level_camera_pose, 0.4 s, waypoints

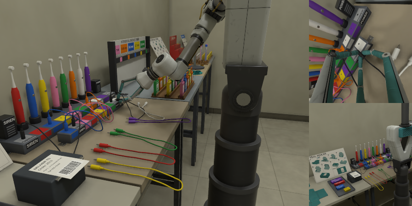R -170 347 1118, -74 63 23, 60 78 -18, 12, tips 0 -14 198, 11 6 198, -9 5 198. Base. Camera 391, 0 31 95, 100 1 0
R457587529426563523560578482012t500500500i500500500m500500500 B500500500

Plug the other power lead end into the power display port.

R458585529426563522561577482000t500511497i488492495m511494496
